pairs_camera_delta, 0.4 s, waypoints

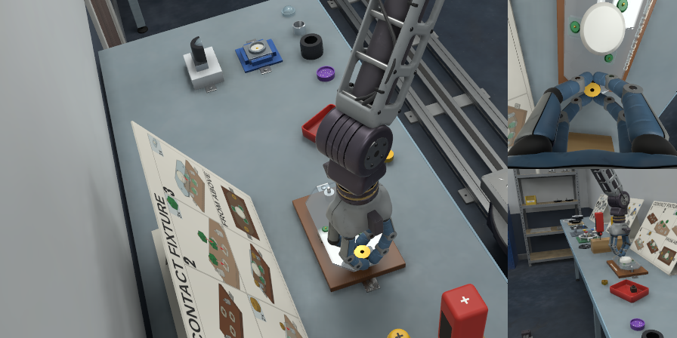R 172 131 1045, 16 67 72, 88 -43 20, 0, tips 19 -6 147, 18 9 147, -18 8 147, -18 -8 147. Base. Camera 924, -16 -67 -72

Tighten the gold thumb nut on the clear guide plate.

position x=+0 y=+0 z=-1 rotation rx=-0.6 ry=-1.9 rz=-1.9 thumb thumb_x=+0 thumb_y=+10 thumb_z=-4 index index_x=+0 index_y=-13 index_z=-5 middle middle_x=+0 middle_y=-14 middle_z=-6 ring ring_x=+0 ring_y=+15 ring_z=-6 | base forward=+0 left=+0 turn_left=+0.0
